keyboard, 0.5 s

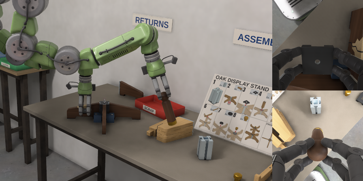R 133 471 1376, 34 94 4, 6 2 -100, 11, tips 19 -12 145, 18 14 145, -18 16 146, -18 -17 146. L -217 673 1668, 0 100 1, -8 -1 100, 52, tips 18 33 147, 18 -34 147, -18 -34 147, -18 34 146. Base. Camera 758, 2 32 95, 100 -5 0

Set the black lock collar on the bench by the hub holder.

R> x11 L> a3 f64 s4 x15
